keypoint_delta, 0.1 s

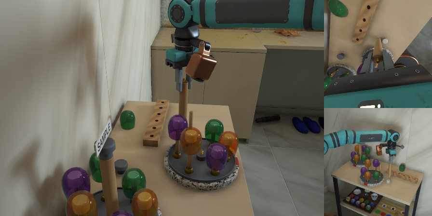R 70 343 784, 0 100 0, 84 0 54, 27. Camera 1316, 0 47 88, 100 0 0

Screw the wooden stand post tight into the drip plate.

R524446484507500502495500499
